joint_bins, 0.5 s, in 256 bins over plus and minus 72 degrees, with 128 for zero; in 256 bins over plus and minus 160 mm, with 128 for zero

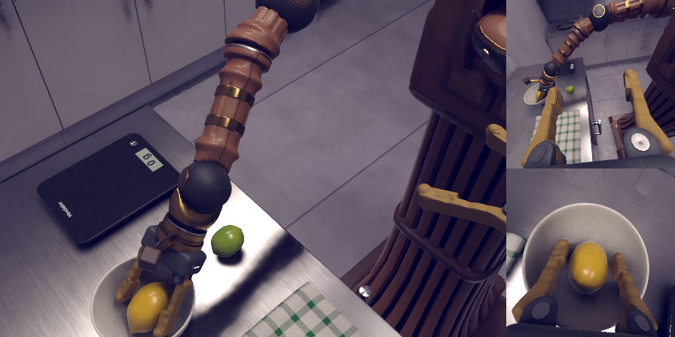R joints 90 7 44 45 87 21 52, 751 -139 42, 68 10 -73, 14 -99 -1, 69. L joints 144 33 19 107 41 -57 65, 440 98 327, -7 -95 -32, -99 3 13, 100. Torso joints 500. Camera 856 233 764, -42 -50 -76, -75 66 -1

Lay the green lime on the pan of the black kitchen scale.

153 139 120 170 92 134 175 177 128 128 128 128 128 128 128 255 128
